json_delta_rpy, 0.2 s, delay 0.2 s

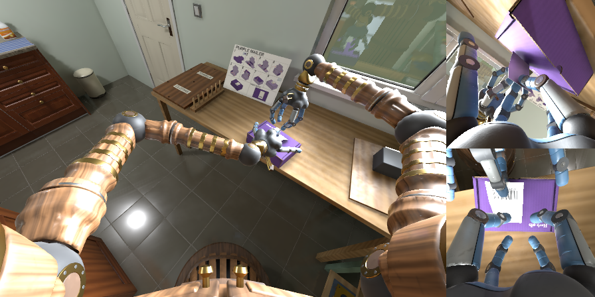R 740 -306 964, -21 25 -94, 97 -4 -23, 63, tips 0 -41 179, 41 0 179, 0 41 179, -41 0 179. L 651 -259 958, 69 -58 -43, -29 32 -90, 0, tips 0 7 178, 123 0 175, 0 -8 179, -116 0 177. Base. Head 0 52. Camera 113 -3 1558, 61 0 -79, 0 -100 0

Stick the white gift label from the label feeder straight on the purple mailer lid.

{"right": {"position": {"x": -5.8, "y": -2.0, "z": 1.0}}, "left": {"position": {"x": 0.1, "y": 0.8, "z": -2.3}, "rotation": {"roll": 0.1, "pitch": 0.3, "yaw": -0.4}}, "base": {"forward": 0.0, "left": 0.1, "turn_left": 0.0}}
